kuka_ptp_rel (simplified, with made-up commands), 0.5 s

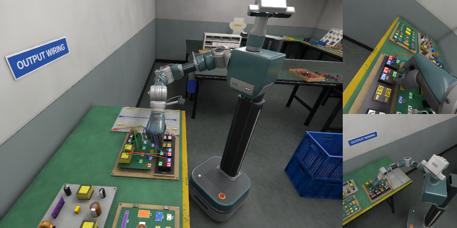R joints 61 39 -65 97 69 -57 11, 581 -20 881, -4 14 -99, 74 67 6, 0, tips 15 39 124, 16 55 126, 7 44 70, -10 40 62, -21 40 56. Torso joints 653. Base. Camera 942 457 1425, -55 -64 -54, -78 62 5

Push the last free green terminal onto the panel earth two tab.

PTP_REL {A1 -0.92, A2 -0.19, A3 -0.26, A4 -0.55, A5 -0.55, A6 0.89, A7 -0.41}
SET_thumb({thumb_x 0.1, thumb_y 4.5, thumb_z -1.7})
SET_index({index_x 1.3, index_y -4.1, index_z -1.7})
SET_middle({middle_x 0.0, middle_y 0.1, middle_z -4.7})
SET_ring({ring_x 0.2, ring_y 1.4, ring_z -2.7})
SET_little({little_x -0.9, little_y 1.1, little_z -3.8})
